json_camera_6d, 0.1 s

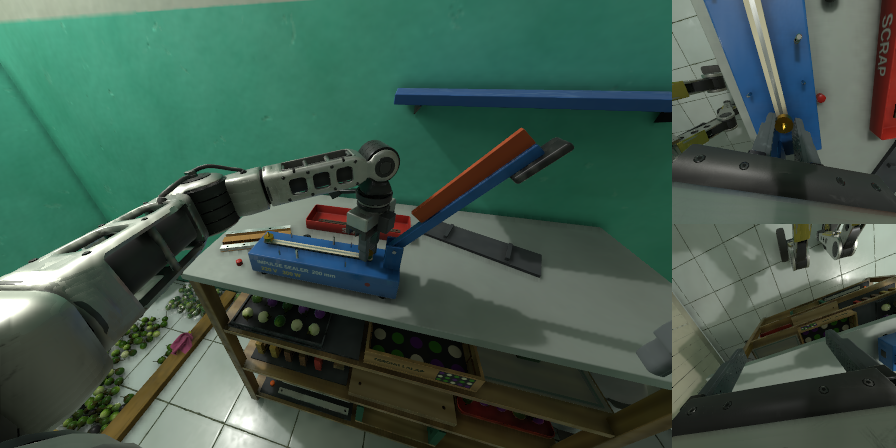R 338 129 177, 0 83 56, -93 -21 31, 110. L 73 63 509, 0 83 56, 65 -42 63, 24. Base. Camera 427, 0 -83 -56
{"right": {"position": [0.338, 0.129, 0.177], "rotation": [-0.378, 0.519, -0.767, -0.926, -0.211, 0.313], "gripper": 0.110}, "left": {"position": [0.073, 0.063, 0.509], "rotation": [-0.761, -0.362, 0.539, 0.649, -0.423, 0.632], "gripper": 0.024}, "base": [0.000, 0.000, 0.000]}

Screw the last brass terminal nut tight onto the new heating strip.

{"right": {"position": [0.338, 0.130, 0.176], "rotation": [-0.378, 0.519, -0.767, -0.926, -0.211, 0.313], "gripper": 0.110}, "left": {"position": [0.073, 0.063, 0.509], "rotation": [-0.637, -0.430, 0.640, 0.771, -0.354, 0.529], "gripper": 0.000}, "base": [0.000, 0.000, 0.000]}
